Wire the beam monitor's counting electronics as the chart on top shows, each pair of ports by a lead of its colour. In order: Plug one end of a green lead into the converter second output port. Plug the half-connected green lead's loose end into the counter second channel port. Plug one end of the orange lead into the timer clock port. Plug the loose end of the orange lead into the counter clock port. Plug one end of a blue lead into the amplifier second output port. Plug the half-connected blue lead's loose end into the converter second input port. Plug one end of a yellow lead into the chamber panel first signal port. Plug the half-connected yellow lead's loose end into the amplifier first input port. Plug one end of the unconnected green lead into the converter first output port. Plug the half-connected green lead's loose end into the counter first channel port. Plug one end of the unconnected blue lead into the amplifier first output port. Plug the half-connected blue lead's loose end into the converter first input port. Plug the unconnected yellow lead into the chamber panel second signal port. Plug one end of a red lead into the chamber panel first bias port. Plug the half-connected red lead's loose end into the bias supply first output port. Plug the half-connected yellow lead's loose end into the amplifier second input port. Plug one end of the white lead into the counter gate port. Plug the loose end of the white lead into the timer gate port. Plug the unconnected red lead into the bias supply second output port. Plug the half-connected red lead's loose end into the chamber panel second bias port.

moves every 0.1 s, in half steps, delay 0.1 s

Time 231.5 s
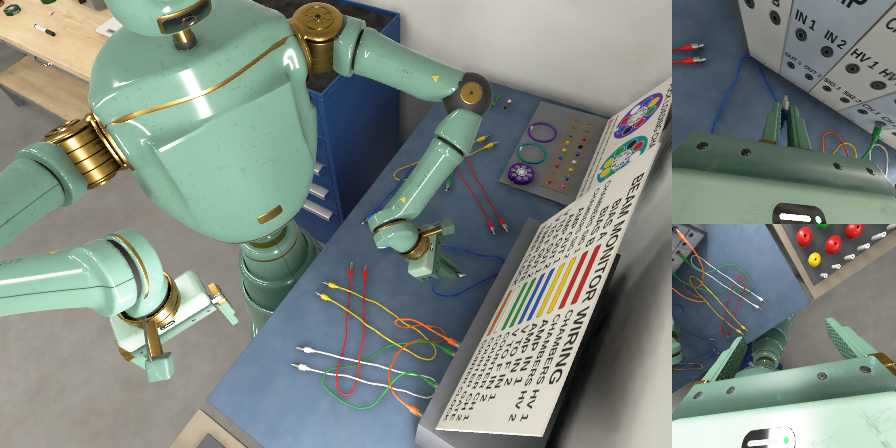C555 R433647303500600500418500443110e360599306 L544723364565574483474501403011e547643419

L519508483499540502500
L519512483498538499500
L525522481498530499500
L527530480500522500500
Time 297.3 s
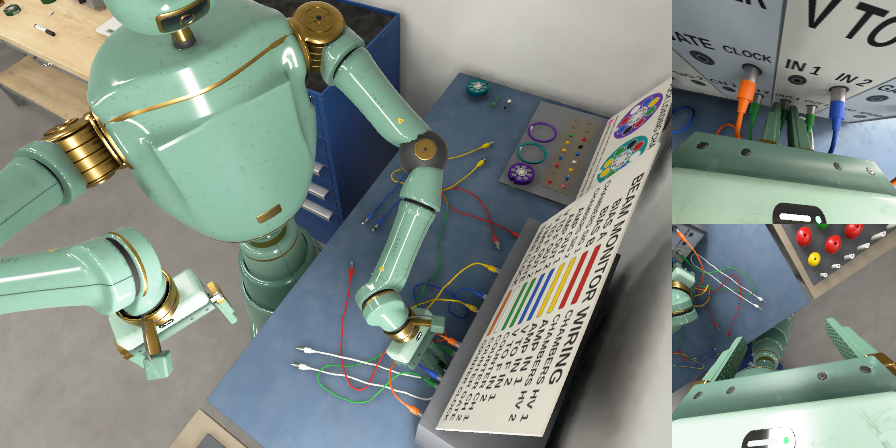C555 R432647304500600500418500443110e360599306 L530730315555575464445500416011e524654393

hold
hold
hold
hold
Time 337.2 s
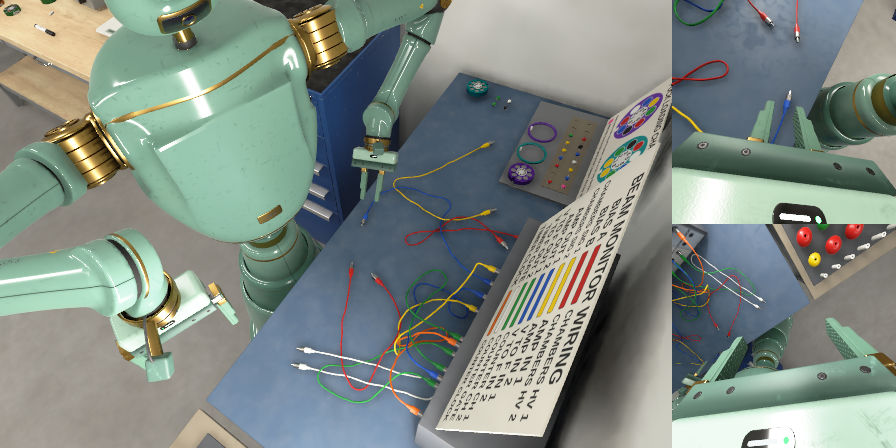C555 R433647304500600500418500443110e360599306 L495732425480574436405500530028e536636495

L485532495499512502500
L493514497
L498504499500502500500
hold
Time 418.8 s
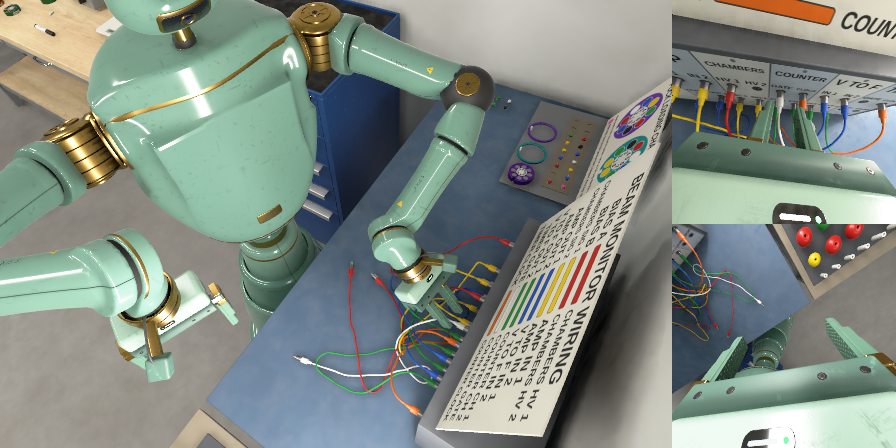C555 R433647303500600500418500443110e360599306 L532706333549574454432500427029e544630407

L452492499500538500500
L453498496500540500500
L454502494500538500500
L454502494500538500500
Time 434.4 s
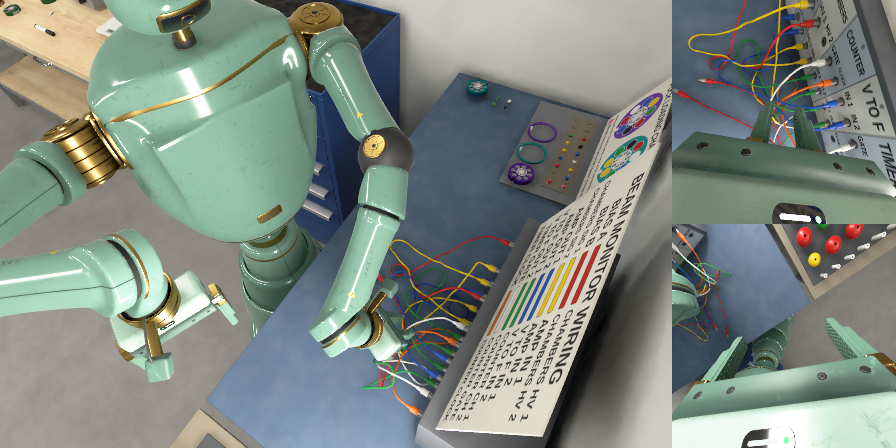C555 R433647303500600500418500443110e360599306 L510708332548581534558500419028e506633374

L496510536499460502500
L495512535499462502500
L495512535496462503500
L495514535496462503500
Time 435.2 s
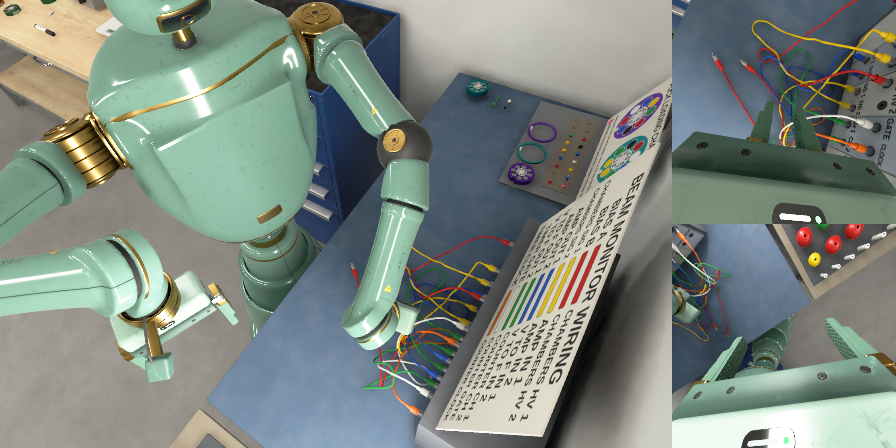C555 R433647303500600500418500443110e360599306 L508714346520584551593500464028e515634379

L495520535497462501500e534512522
L495520535497460501500e537522529
L494522532496460503500e538522531
L494522532496462503500
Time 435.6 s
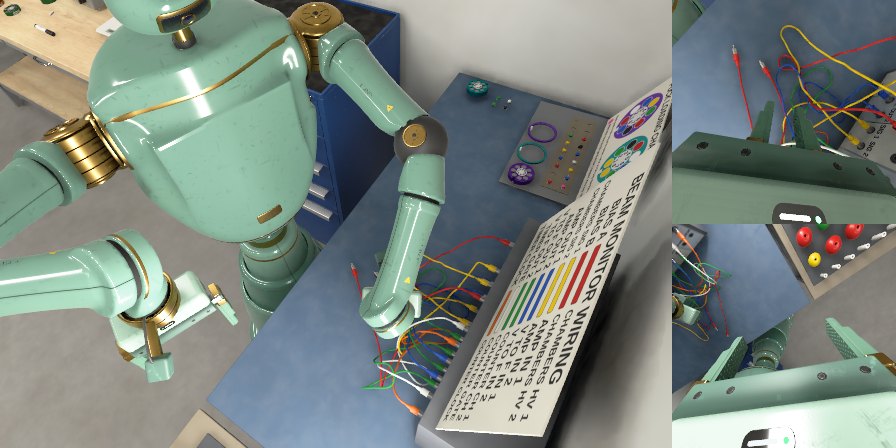C555 R433647303500600500418500443110e360599306 L507718353506585553599500489028e521636383

L494522532497462501500
L494522531496462500500
L495522533496462500500
L494522532497462501500
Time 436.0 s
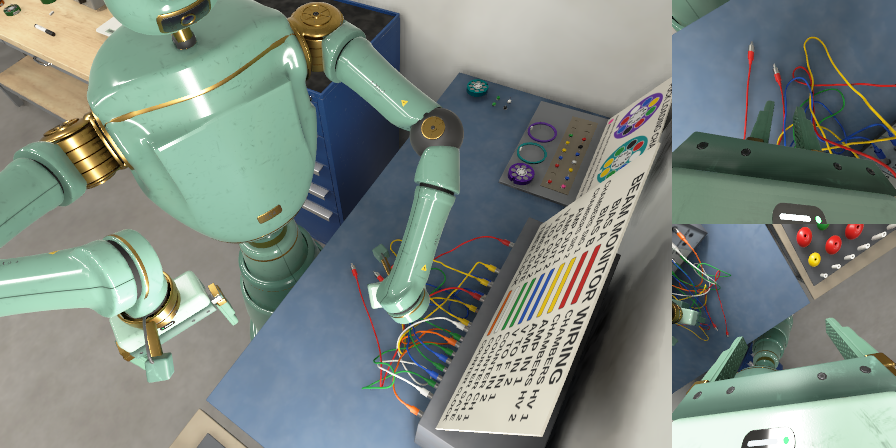C555 R433647303500600500418500443110e360599306 L506724360489586549598500522028e530639392

L494524531497462501500
L494528532496462498500
L491534533496464498500
L490544526497470501500
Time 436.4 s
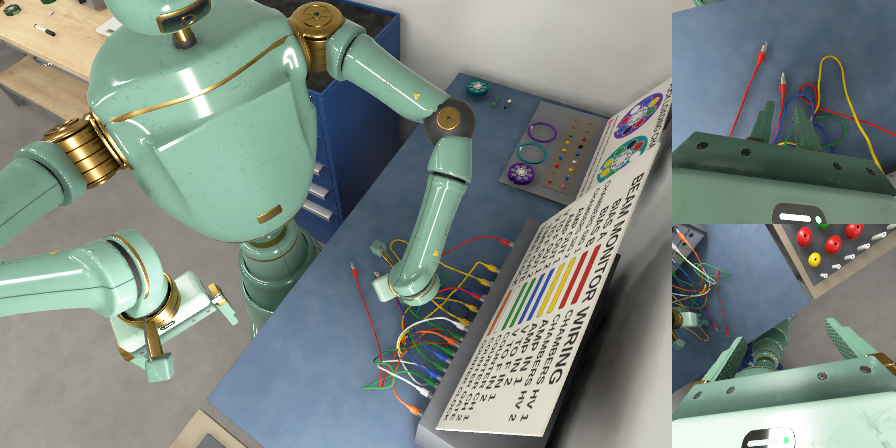C555 R433647303500600500418500443110e360599306 L504730367477587543587499549028e536641399

L490548522497478501500
L494536513498488499500
L497516505500496500500
L499504502
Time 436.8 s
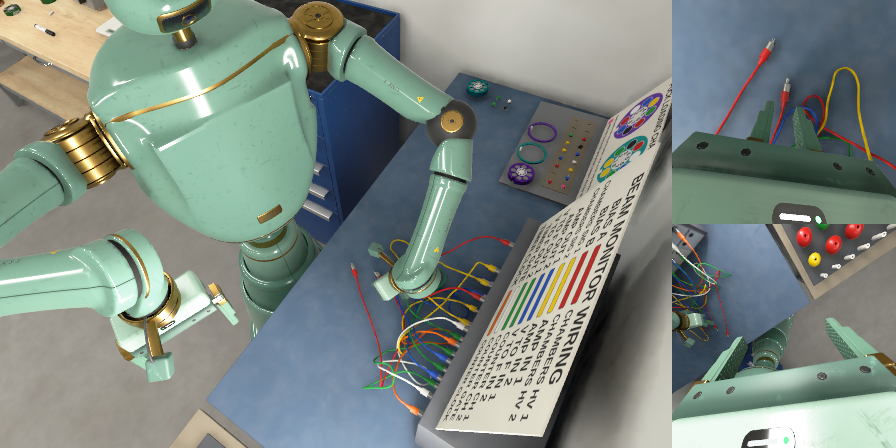C555 R433647303500600500418500443110e360599306 L503738370472588539581500558028e537646402

hold
hold
L497500501
L494502504
L492504507
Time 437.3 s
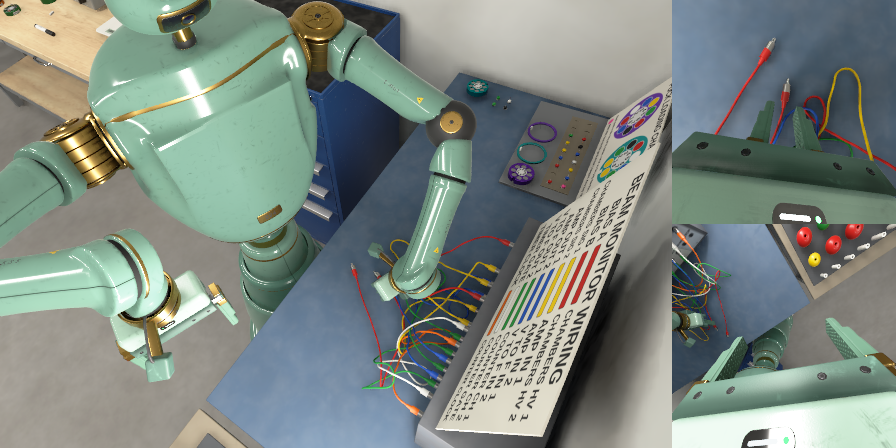C555 R433647303500600500418500443110e360599306 L502738370472588539582500558028e537646402

L492504507498498499500
L492502507
L492502507
L492502507
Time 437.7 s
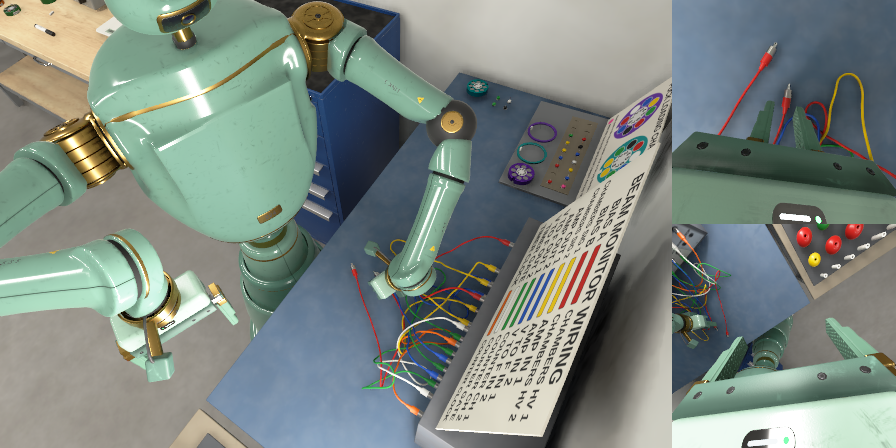C555 R433647303500600500418500443110e360599306 L500739372472588538581500559028e537646403

L492504507
L491504505498498499500
L491504505
L493504506
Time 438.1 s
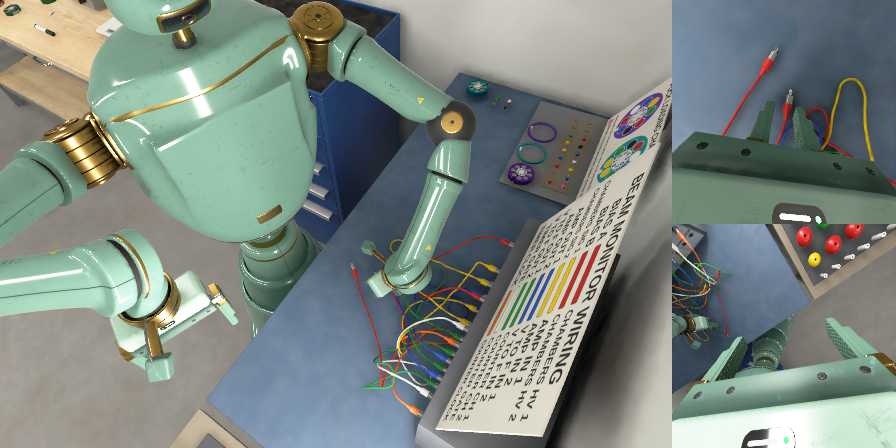C555 R433647303500600500418500443110e360599306 L498740373472588538581500559028e537647404

L495506506
L496508505
L496510503
L499510502
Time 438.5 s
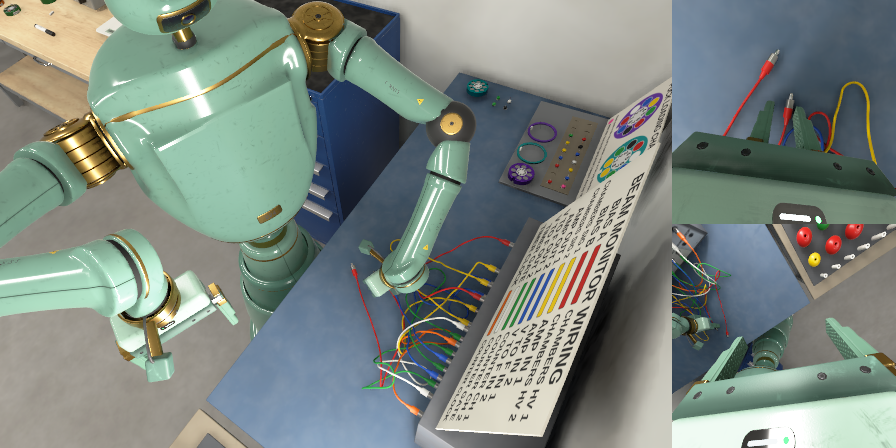C555 R433647303500600500418500443110e360599306 L498742374472588538580500559028e537648404

L499508502
L499508502
L500508500
L500500500
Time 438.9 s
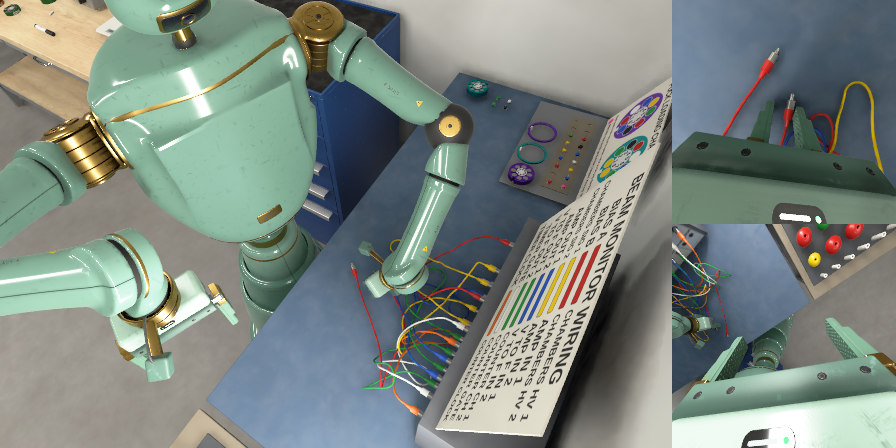C555 R433647304500600500418500443110e360599306 L498743374472588538580500559028e536649404

hold
hold
hold
hold
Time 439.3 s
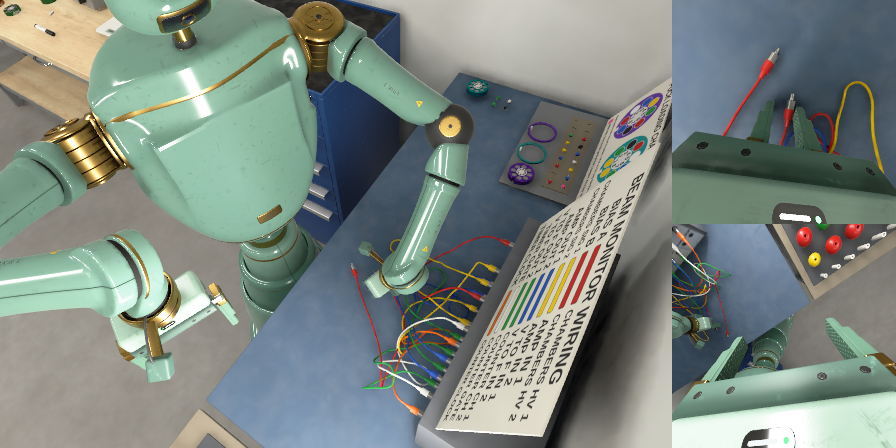C555 R433647303500600500418500443110e360599306 L497743374472588538580500559028e537649404

hold
L500500500500500500472
hold
hold
hold
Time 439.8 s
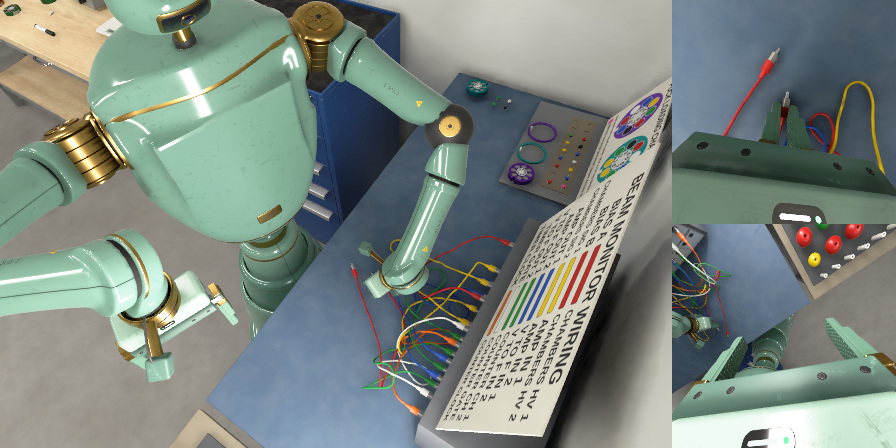C555 R433647303500600500418500443110e360599306 L497743374472588538580500559011e536649404

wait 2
L501474503501508498500
L504452502501516498500
L510446502500524500500
L518452504502532501500
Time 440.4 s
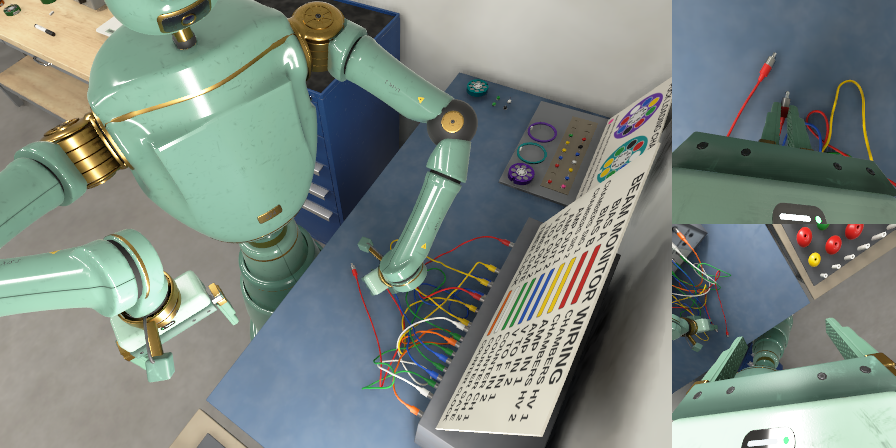C555 R433647303500600500418500443110e360599306 L498736374476589539585500553011e538644403

L525458503502536501500
L527466504503536499500
L529472505501536498500
L530474503500538500500
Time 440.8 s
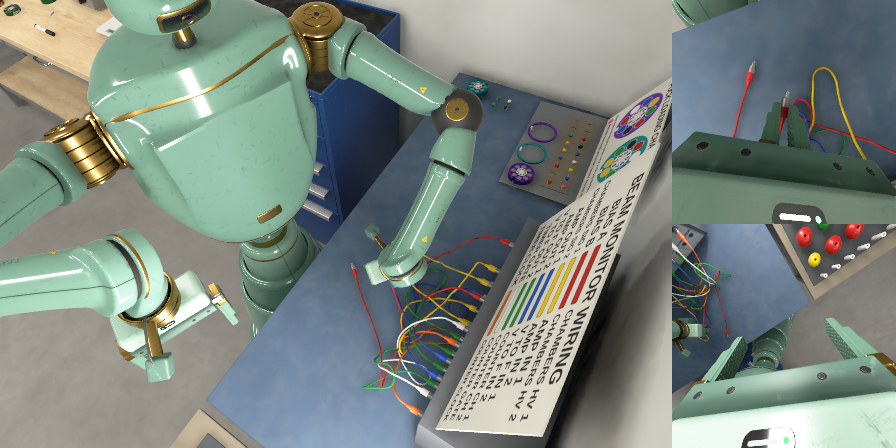C555 R433647303500600500418500443110e360599306 L504728375487589545596500528011e539638402

L531476504502538501500
L530478503503536499500
L530478503501536498500
L530476503500536500500
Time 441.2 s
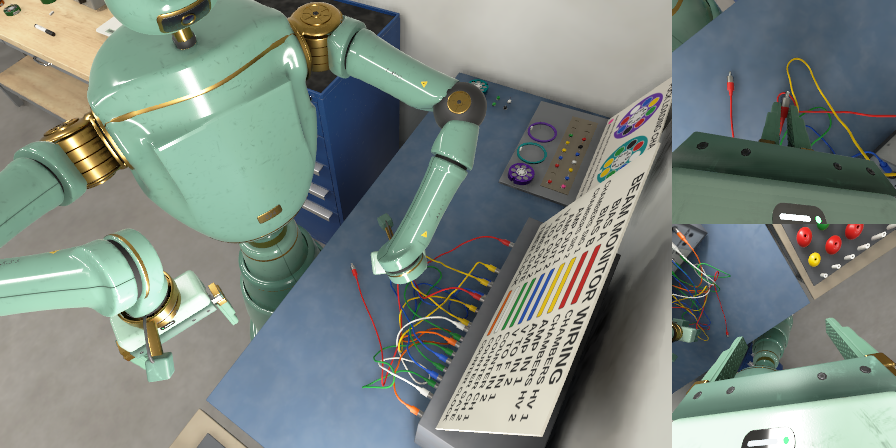C555 R433647303500600500418500443110e360599306 L510723375500588547600500500011e540635402

L531476506500536500500
L531478504501536498500
L530480503501536498500
L530480503501536498500
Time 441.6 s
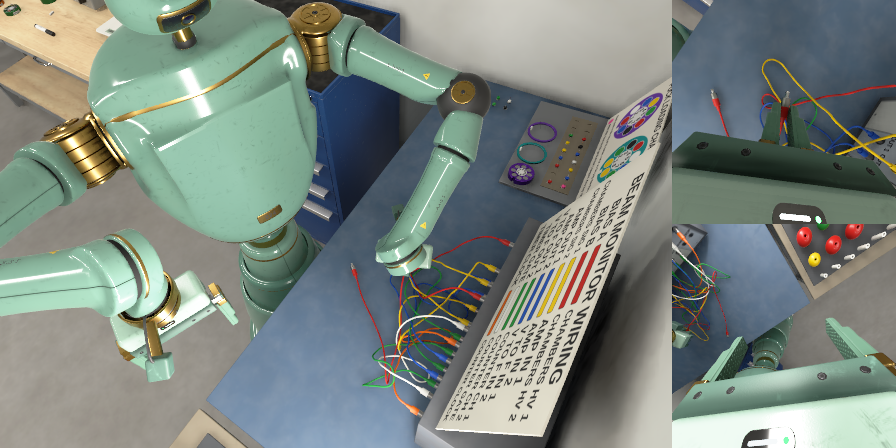C555 R433647303500600500418500443110e360599306 L517718376513589545596499473011e542631404

L530480503502538501500
L530482503502538501500
L530484501500536500500
L530484501501536498500
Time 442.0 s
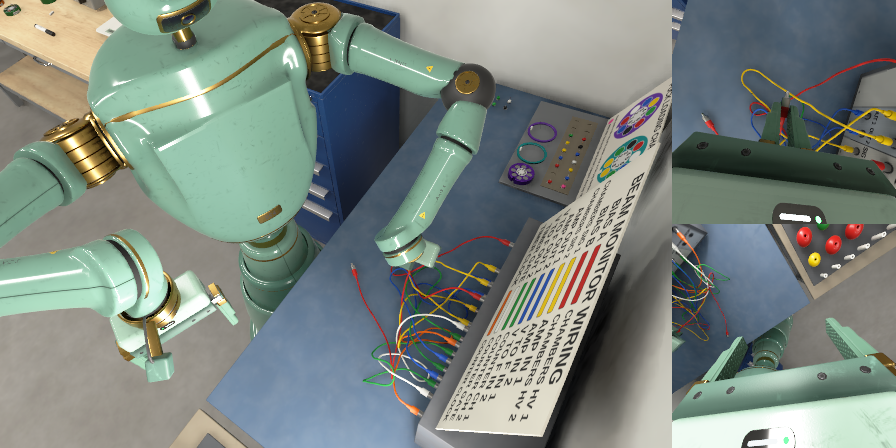C555 R433647303500600500418500443110e360599306 L524715377525589539585500447011e544629407

L528486502501536498500
L528486502500536500500
L528488502500536500500
L528488502500536500500
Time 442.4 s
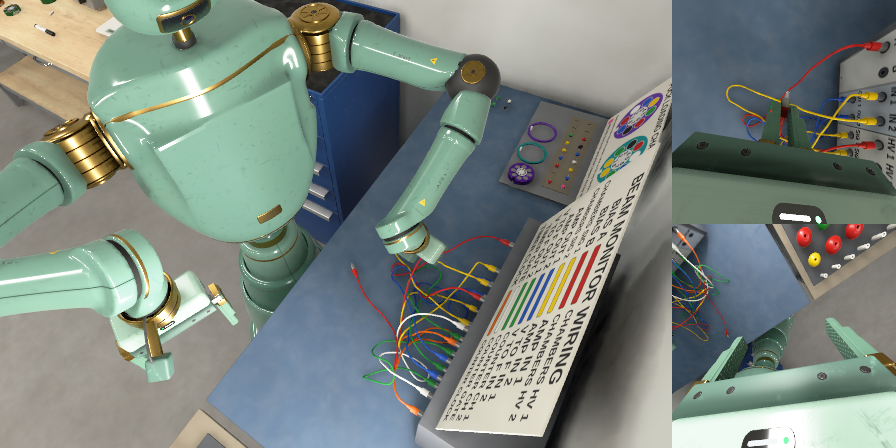C555 R433647303500600500418500443110e360599306 L530711377535588531567500426011e547628412

L528490502500538500500
L529490500500538500500
L528492502500536500500
L528494502500536500500
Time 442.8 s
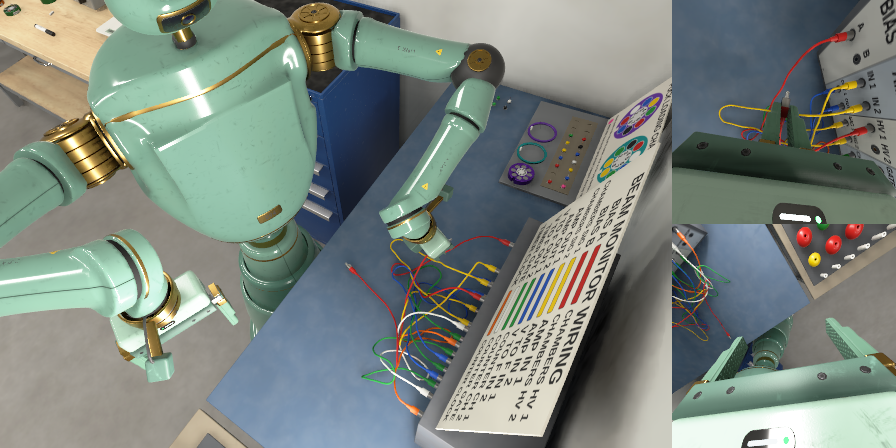C555 R433647303500600500418500443110e360599306 L537709377542589520544499410011e550628420

L529496500501536498500
L529494500501538498500
L526494501500536500500
L526496501500536500500
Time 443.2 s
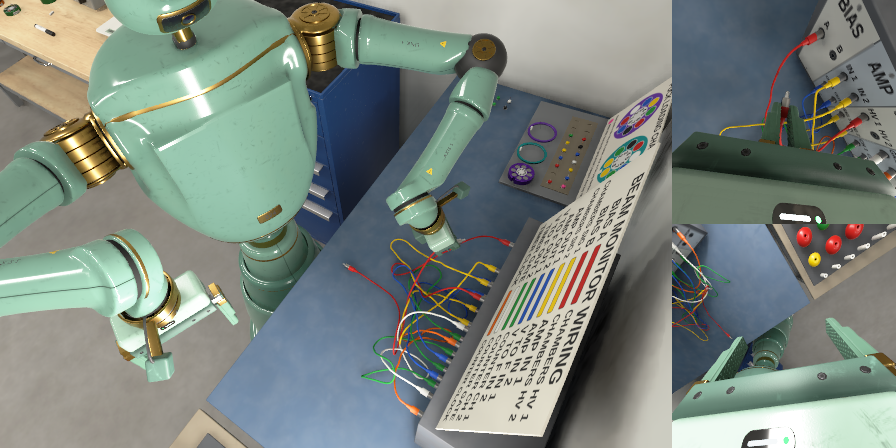C555 R433647303500600500418500443110e360599306 L543708377546588508517500402011e552629428

L526498501500538500500
L526498501500538500500
L526498501499536502500
L527498499499536502500
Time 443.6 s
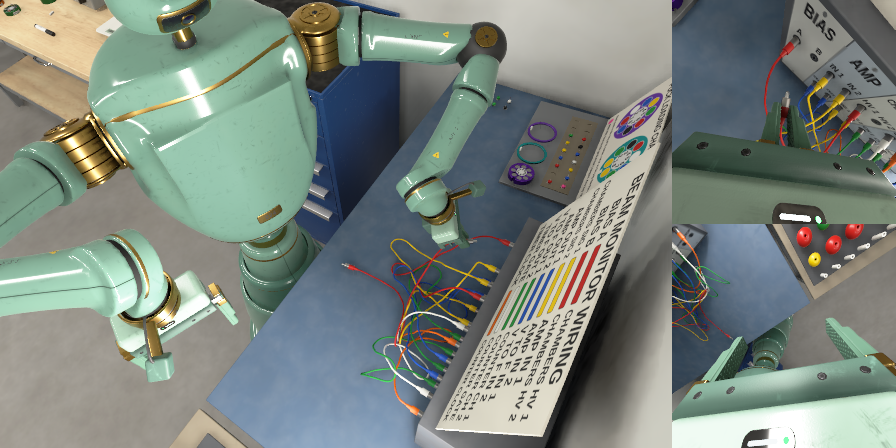C555 R433647303500600500418500443110e360599306 L549708377547588495489500401011e554629439

L527498499500538500500
L527500499498538499500
L527504499498538499500
L528510498500536500500
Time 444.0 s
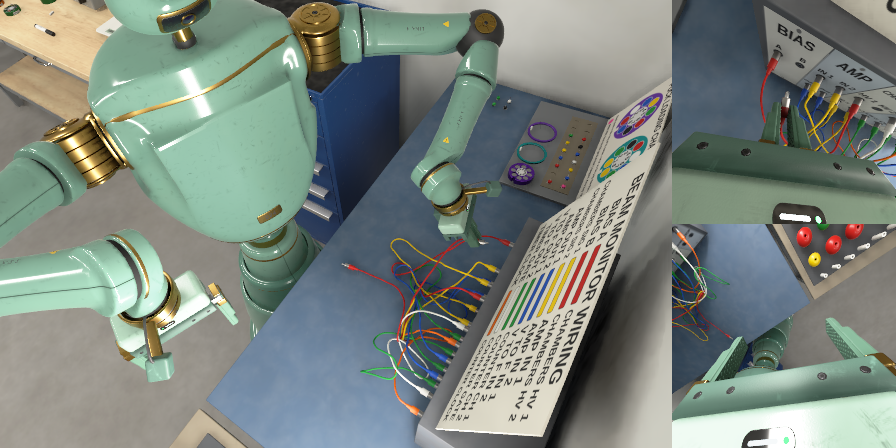C555 R433647303500600500418500443110e360599306 L555708377543588482463499407011e554629448

L528524493500528500500
L525534490500522500500
L517528492500512500500
L506514496
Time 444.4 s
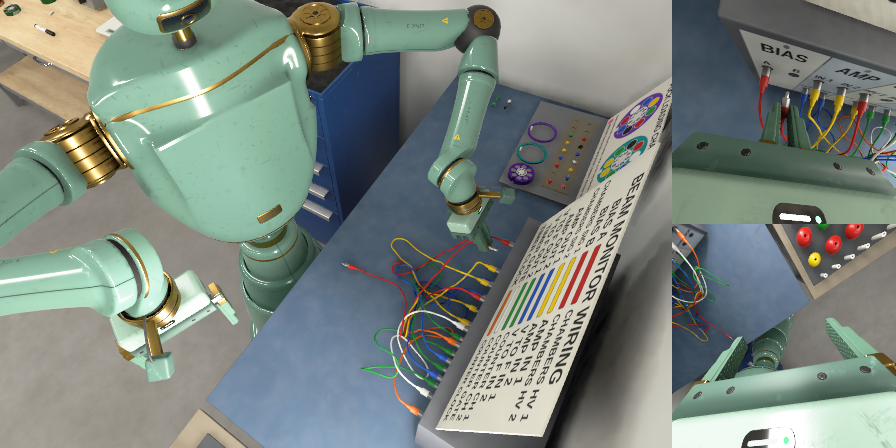C555 R433647303500600500418500443110e360599306 L560714375539589474445500416011e554631450

L500504500500502500500
hold
hold
hold
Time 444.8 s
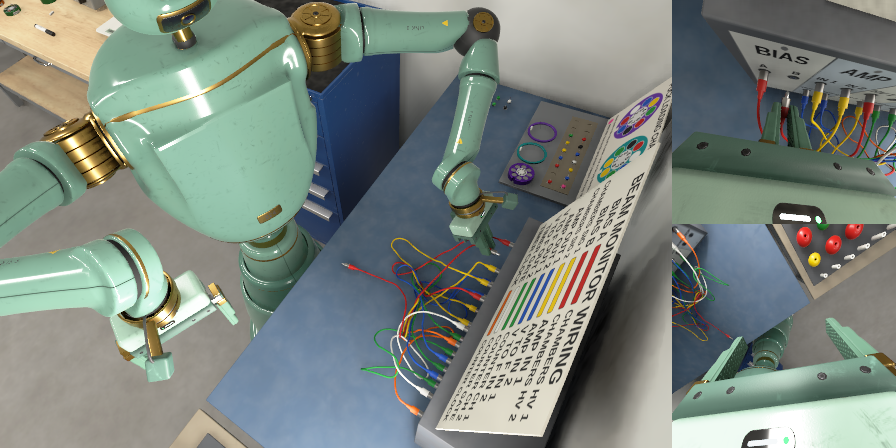C555 R433647303500600500418500443110e360599306 L561715375538589474444500417011e554631450

hold
L509496491
L516494481500498500500
L515496483
L511498492
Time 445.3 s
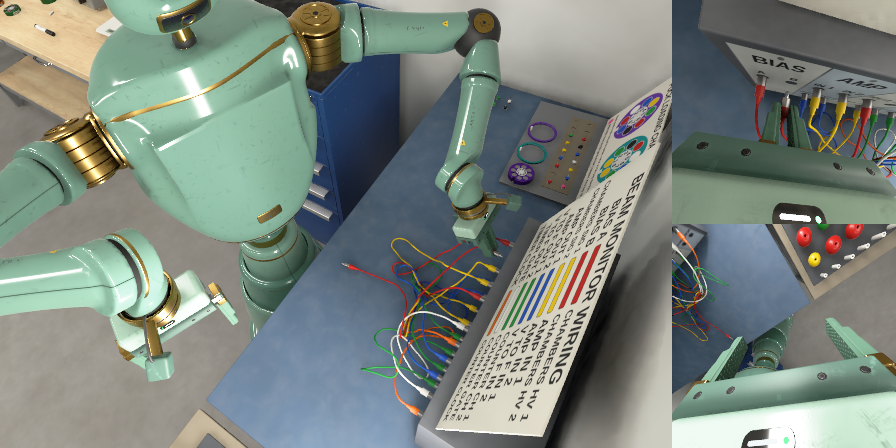C555 R433647303500600500418500443110e360599306 L563714372538589474445500417011e554631448

L509498495
L509498495
L511498494
L513498491
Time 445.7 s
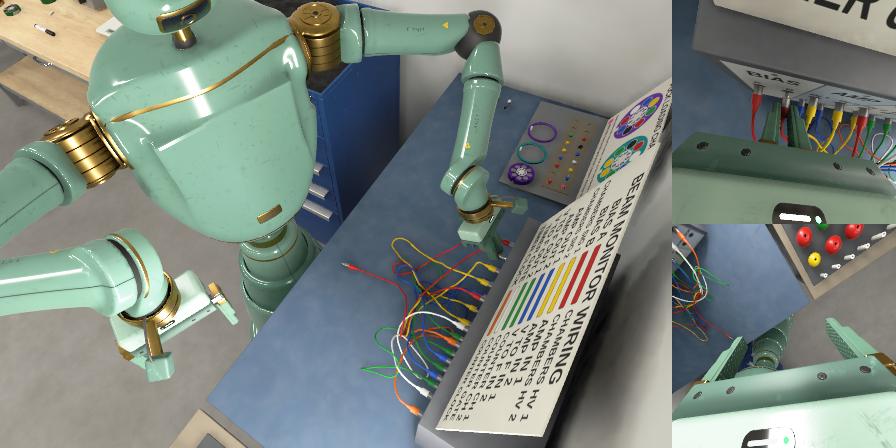C555 R433647304500600500418500443110e360599306 L565714371538589474445500417011e554631447

L515498492
L518500491
L518500491
L514500493
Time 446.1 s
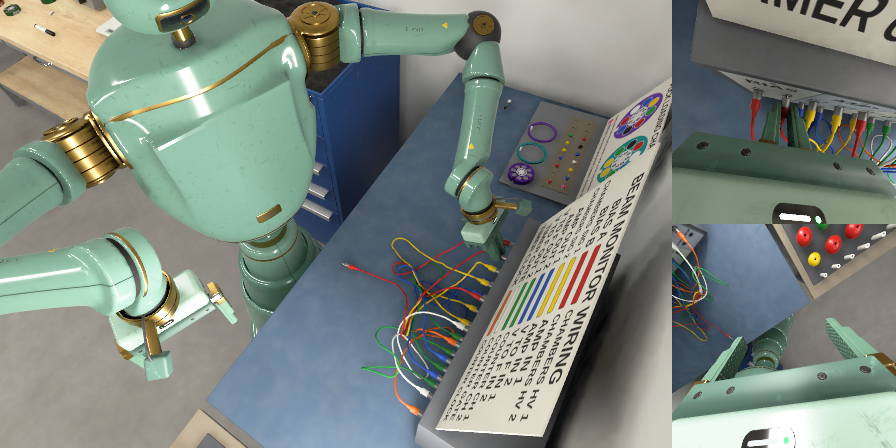C555 R432647304500600500418500443110e360599306 L566714370537589475445499417011e554631446

hold
L512500493
hold
hold
L506500496
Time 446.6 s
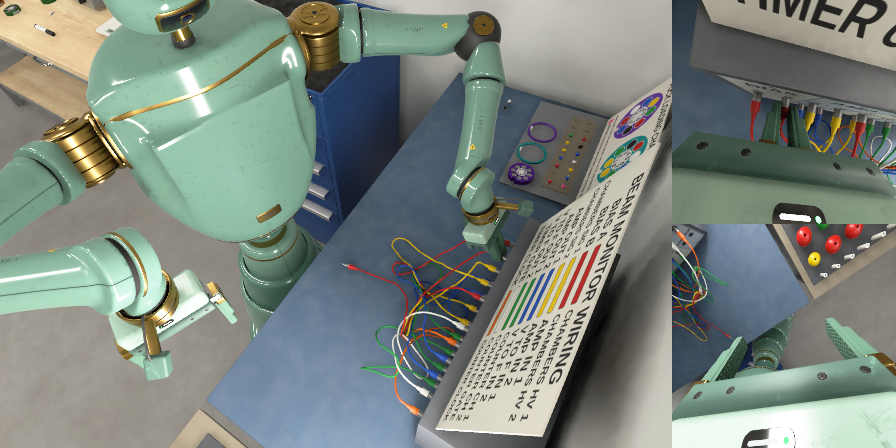C555 R432647304500600500418500443110e360599306 L566714370537589475445500416011e554631446

L503498499497500496517
L500498500
hold
hold
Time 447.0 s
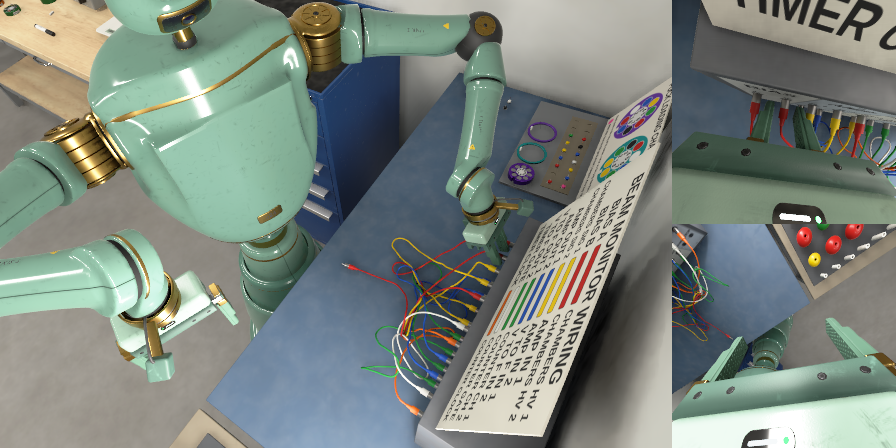C555 R433647303500600500418500443110e360599306 L566714370538589474445500416028e554631446

L496496503
L490478507500494500500
L482458514500486500500
L473456516499476497500
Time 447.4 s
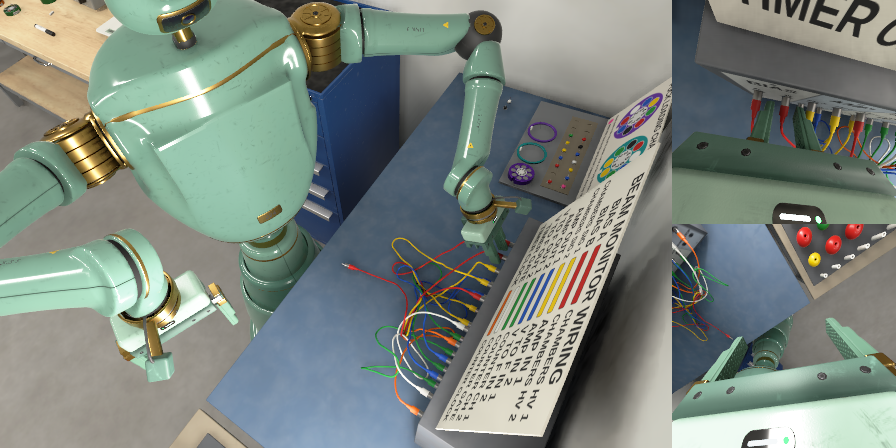C555 R433647303500600500418500443110e360599306 L565712371539589475447499416028e554631447

L466468515499466497500
L466484511499462497500
L468496507501462498500e500494458
L468504507501462498500
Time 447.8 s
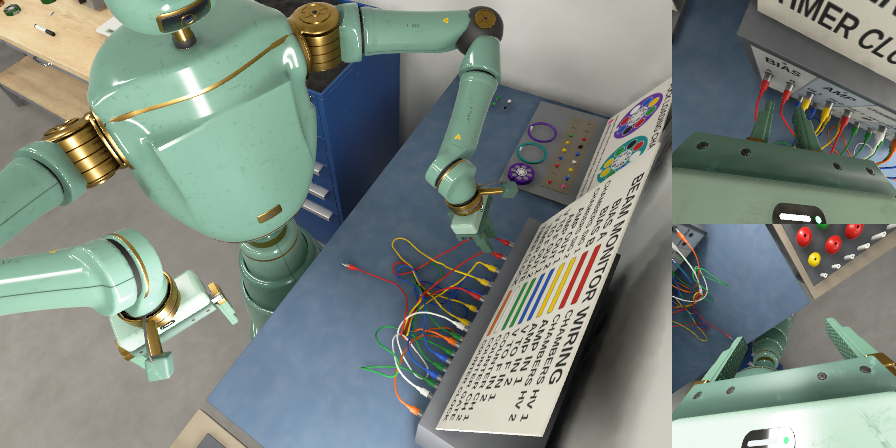C555 R433647303500600500418500443110e360599306 L558705374546588485470499405028e554628443

L468506507500462496500
L468508507500462496500
L471510506501462498500
L471512506501462498500
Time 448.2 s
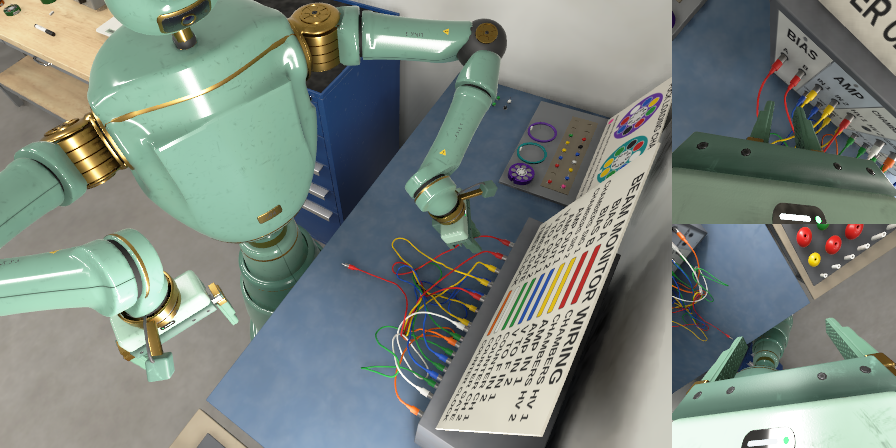C555 R433647303500600500418500443110e360599306 L551707375550586498498499400028e553629433

L471512506502460496500
L469510505500460496500
L469508505500462496500
L468510507502462496500
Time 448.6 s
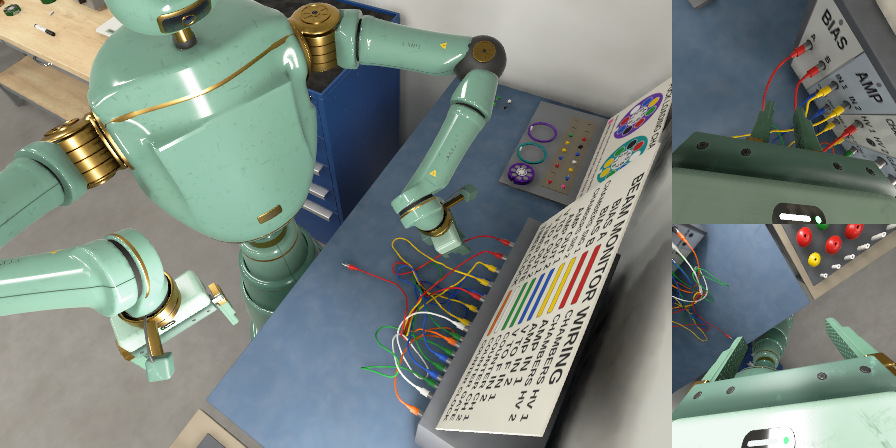C555 R433647303500600500418500443110e360599306 L545709376551585514527500404028e550630422

L471510506501462498500
L469510505501462498500
L469510505502462496500
L469510505502462496500
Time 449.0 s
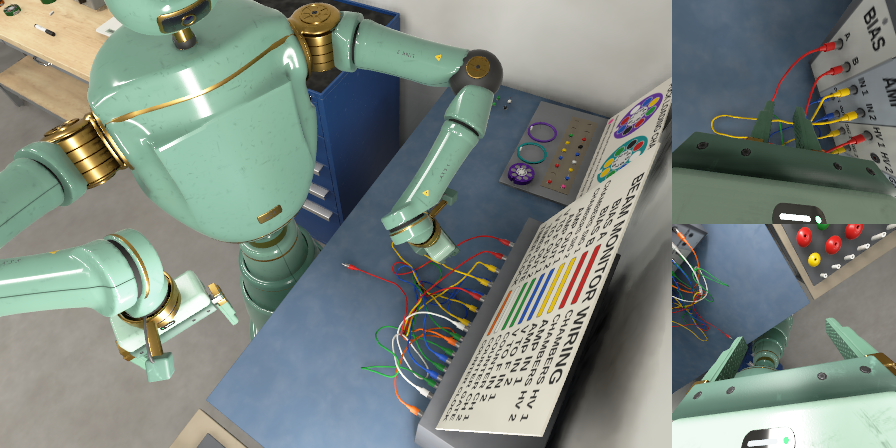C555 R433647303500600500418500443110e360599306 L538712377546584529553500415028e546630412

L469510505501462498500
L469510505503462499500
L467510504503462499500
L467510504501464498500
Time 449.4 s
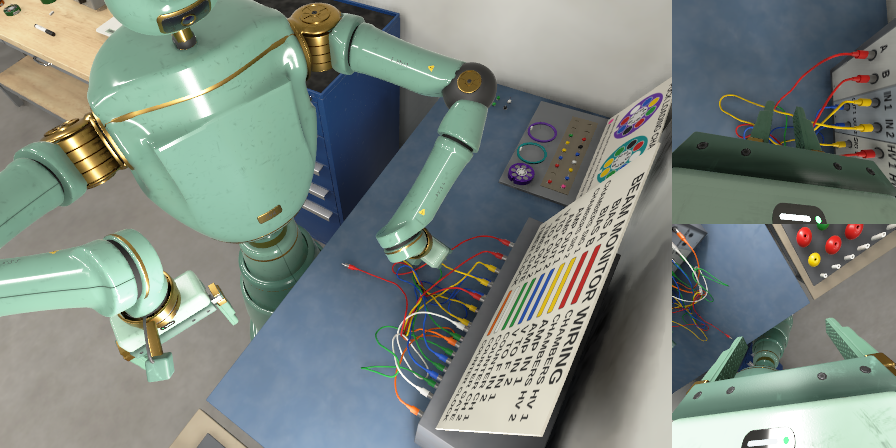C555 R433647303500600500418500443110e360599306 L532714378539583541573500431028e543630407

L469510505501462498500
L469510505503462499500
L468510503503464499500
L468512503503462499500
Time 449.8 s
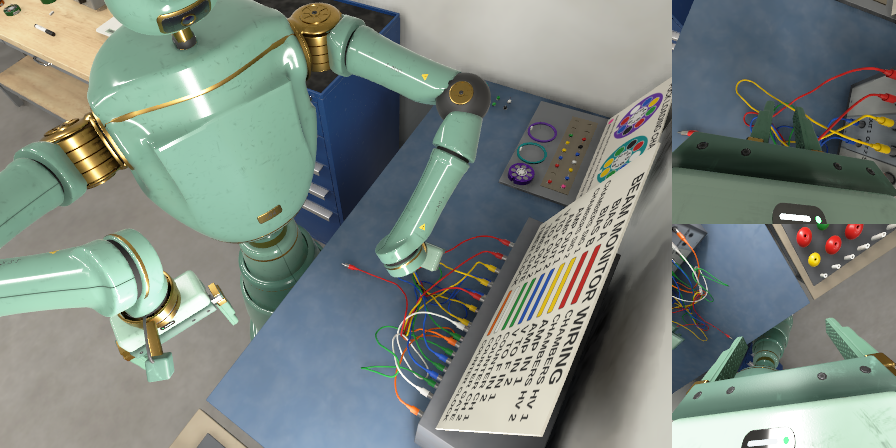C555 R433647303500600500418500443110e360599306 L524717379525581553591500458028e539632401

L470510503503462499500
L470510503502462501500
L467512504502464501500
L467512504503462499500
